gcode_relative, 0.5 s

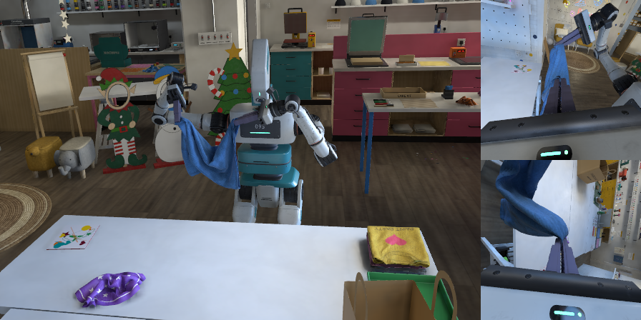R 426 -318 1195, 77 26 -58, 61 -5 79, 4. L 416 -48 1196, -6 -94 -34, -95 -5 31, 3. Base. Camera 2229 408 1725, -91 -22 -35, -22 97 -4

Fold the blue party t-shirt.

T1 G91 G1 X-0.5 Y10.7 Z-29.1 A0.5 B1.0 C5.3 S0.5
T2 G91 G1 X12.7 Y19.6 Z21.7 A7.8 B-16.7 C0.1 S4.4
